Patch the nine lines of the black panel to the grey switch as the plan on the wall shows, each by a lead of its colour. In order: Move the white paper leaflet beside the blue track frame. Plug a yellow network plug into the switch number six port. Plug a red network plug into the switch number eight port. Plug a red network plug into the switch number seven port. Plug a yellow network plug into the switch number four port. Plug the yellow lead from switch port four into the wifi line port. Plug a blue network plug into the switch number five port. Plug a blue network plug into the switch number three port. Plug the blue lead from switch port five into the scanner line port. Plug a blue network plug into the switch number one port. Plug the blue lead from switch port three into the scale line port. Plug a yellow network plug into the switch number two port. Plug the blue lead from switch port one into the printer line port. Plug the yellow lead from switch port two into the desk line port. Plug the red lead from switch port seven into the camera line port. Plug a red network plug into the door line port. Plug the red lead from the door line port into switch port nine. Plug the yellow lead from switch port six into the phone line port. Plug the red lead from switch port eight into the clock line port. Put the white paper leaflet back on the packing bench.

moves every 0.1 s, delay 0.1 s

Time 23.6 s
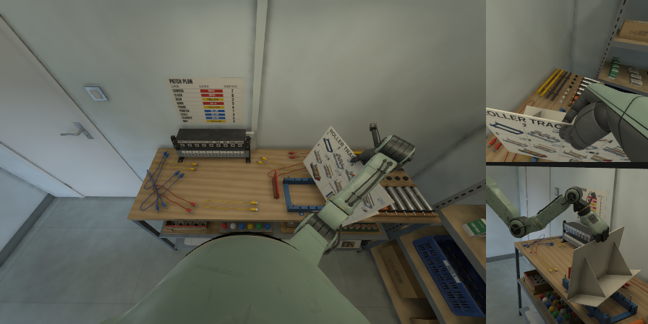C551 R623647367476585546597523508000t519545647i523561648m508554576r486552567e552639288 E502551

R500524494500505502500
R512522498500502506500
R523520499499500509500
R529516500500500511500
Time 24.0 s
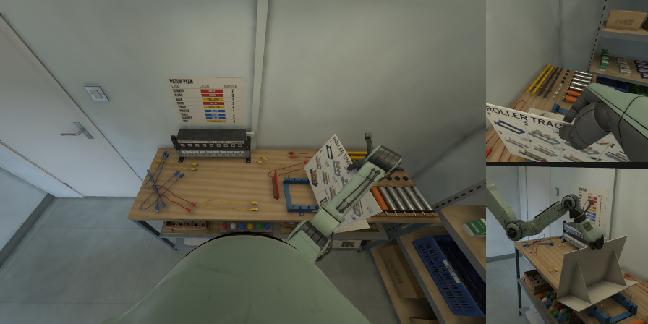C551 R624656364477584549596527498000t520545647i523561648m508554576r486552567e549643285 E502551

R531513500500500512500
R527511498500500511500
R520508498501500508500
R514506499500500506500
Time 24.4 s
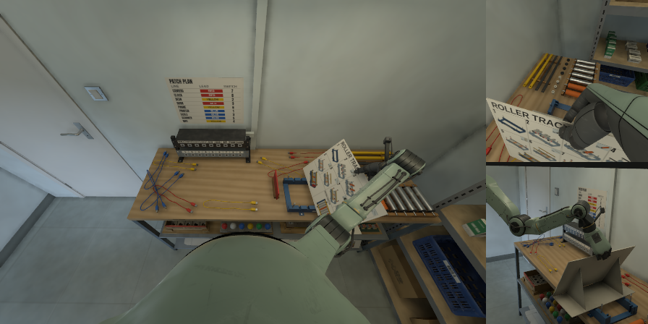C551 R636663364462579548590544499000t520545647i523561648m508554576r486552567e561632286 E502551

R511508499500501504500
R508508500500501502500i503483492
hold
R502507499
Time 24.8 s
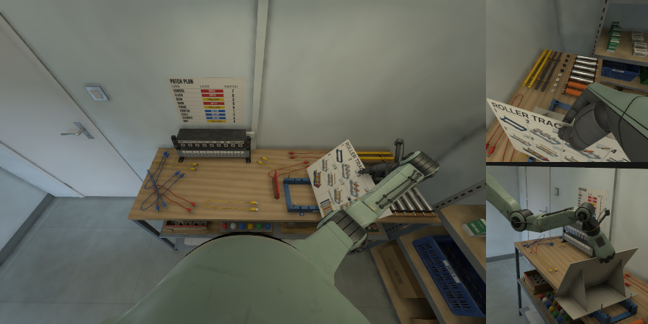C551 R641663364457576549587550499000t521543648i524559648m508554576r486552567e568626287 E502551

hold
R499507501t501522492
R499504500t500510497i499493497
R500500500499500501500t500499500i499500500
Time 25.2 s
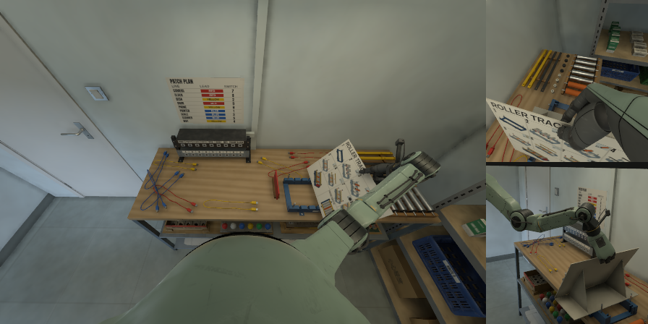C551 R642663364458576549587549499000t522543648i527559648m508554576r486552567e568626287 E502551

R501499500i500501500
R500498500t500501500i500499500
R503489500t501501500i501500500
R507477500t501500499i501500499
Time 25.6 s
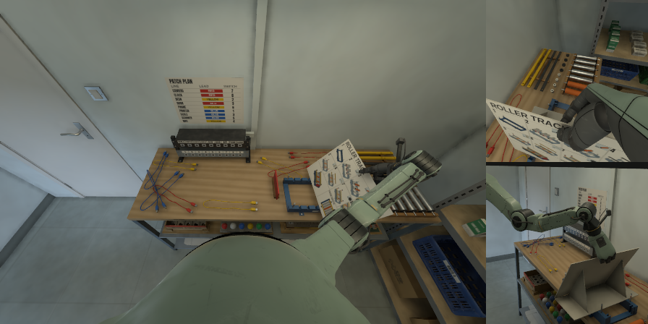C551 R641663363457576549586550498000t522541648i526561649m508554576r486552567e567625287 E502551

R511465500t500496499i501504499
R512459500t498491500i499514500m500499506r500498505
R510462500t498489501i498518502m500499507r500496508
R506472500t498488501i495517502m500500507r500497508
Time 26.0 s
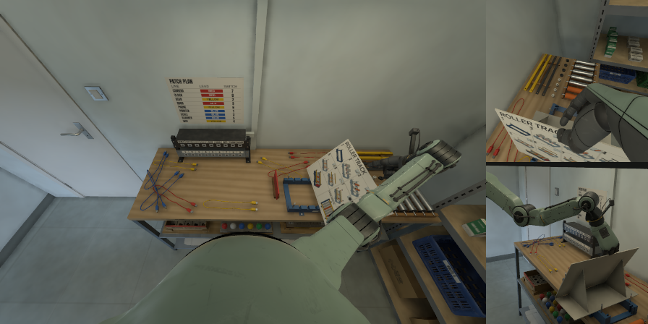C551 R646649363457576549586550498003t522537647i527567648m508553577r487551569e573617289 E502551

R495481502500498499500t499491501i496512501m500500507r500499506
R484486504500496498500t499495500i496507500m500500506r500500504
R469492508501493497500t499499500i497503500m500500505r500500503
R457499511501490495500
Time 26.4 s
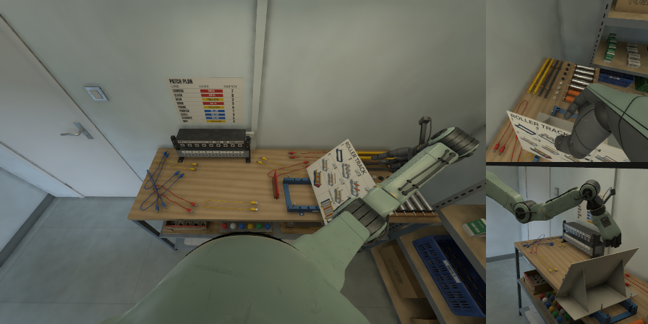C551 R644640364457577548587549501024t520526649i522585650m508553587r487549578e573615290 E502551

R450508511501487493500
R449515510502485493500
R452524509503484494500
R457532509503483494500
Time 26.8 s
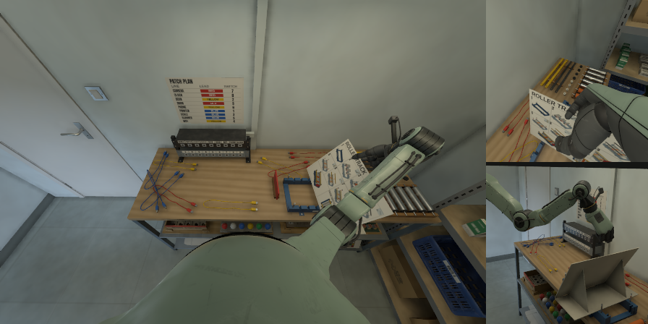C551 R624642368457580541590539517025t519526649i520586650m508553589r487548579e562629291 E502551

R462538508504483494500
R466541509504484495500
R465540508504485495500
R462537508504485495500
